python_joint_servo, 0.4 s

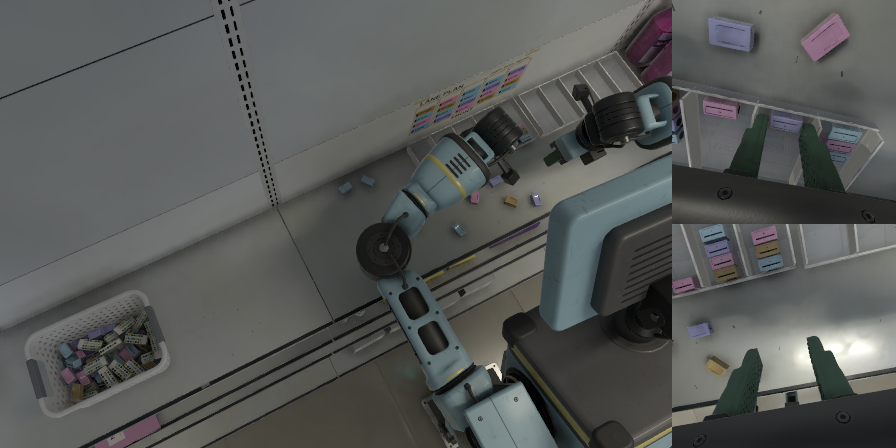R joints 125 44 -78 119 -83 101 -105, 437 -178 1092, 17 0 -99, 1 -100 0, 44. L joints 117 9 -83 84 -98 95 -105, 531 -12 1025, 18 0 -98, -2 100 0, 31. Torso joints 430. Base. Camera 177 485 2136, 30 -16 -94, -44 -90 1
right.servo_j([2.178, 0.767, -1.353, 2.076, -1.447, 1.766, -1.834])
right.gripper.move(0.044)
left.servo_j([2.048, 0.158, -1.445, 1.472, -1.706, 1.666, -1.826])
left.gripper.move(0.031)
torso.move(0.430)
base.move(0.000, 0.000, 0.000)

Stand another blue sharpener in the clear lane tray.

right.servo_j([2.178, 0.765, -1.353, 2.075, -1.448, 1.766, -1.834])
left.servo_j([2.108, 0.196, -1.409, 1.486, -1.672, 1.716, -1.839])
